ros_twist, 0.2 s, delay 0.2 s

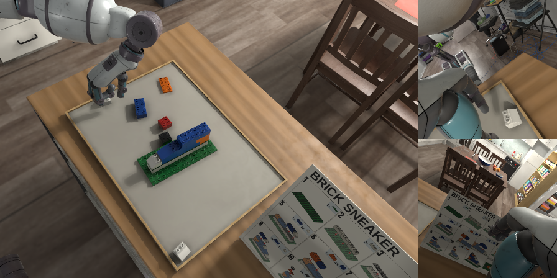R 671 -452 366, 0 0 -100, 100 0 0, 119, tips 21 -14 152, 30 130 154, 6 130 155. L 671 281 70, -2 -2 -100, 100 3 -2, 25, tips 21 -26 154, 23 -89 155, 9 -54 93. Base. Camera 505 -319 848, 37 36 -85, 82 -56 12

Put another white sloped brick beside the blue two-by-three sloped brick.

right_twist: {linear: {x: 0.000, y: 0.000, z: 0.000}, angular: {x: 0.00, y: 0.00, z: 0.00}}
right_gripper: {position: 0.119}
right_thumb: {thumb_x: 0.000, thumb_y: 0.000, thumb_z: 0.000}
right_index: {index_x: 0.000, index_y: 0.000, index_z: 0.000}
right_middle: {middle_x: 0.000, middle_y: 0.000, middle_z: 0.000}
left_twist: {linear: {x: -0.001, y: 0.011, z: -0.006}, angular: {x: 0.02, y: -0.02, z: -0.04}}
left_gripper: {position: 0.025}
left_thumb: {thumb_x: 0.000, thumb_y: 0.000, thumb_z: 0.000}
left_index: {index_x: 0.000, index_y: 0.000, index_z: 0.000}
left_middle: {middle_x: 0.000, middle_y: 0.000, middle_z: 0.000}
cmd_vel: {linear: {x: 0.000, y: 0.000}, angular: {z: 0.00}}
